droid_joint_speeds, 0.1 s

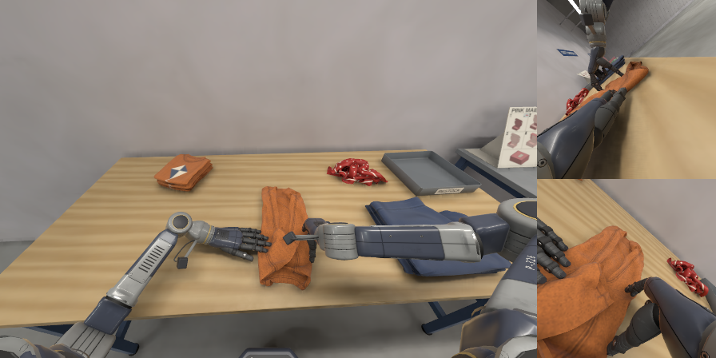R joints 45 88 -112 120 37 -69 92, 436 -136 837, 0 0 -100, 100 0 0, 93, tips 15 -7 124, 24 101 126, 7 101 125, -10 40 66, -21 39 59. L joints 59 38 -77 85 93 -77 -77, 422 90 778, 0 -35 -94, 1 94 -35, 29, tips 56 -104 74, 27 -143 97, 4 -154 102, -17 -145 98, -40 -123 85. Torso joints 514. Base. Head 0 40. Camera 117 0 1385, 76 0 -65, 0 -100 0

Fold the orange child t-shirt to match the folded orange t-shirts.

[0.00, 0.00, 0.00, 0.00, 0.00, 0.00, 0.00, 0.03, 0.000, 0.000, 0.000, 0.000, 0.000, 0.000, 0.000, 0.000, 0.000, 0.000, 0.000, 0.000, 0.000, 0.000, 0.000, 0.00, 0.00, 0.00, 0.00, 0.00, 0.00, 0.00, 0.73, 0.000, 0.000, 0.000, 0.000, 0.000, 0.000, 0.007, -0.008, -0.017, 0.000, 0.000, 0.000, 0.000, 0.000, 0.000, 0.000, 0.000, 0.000, 0.00, 0.00, 0.00]
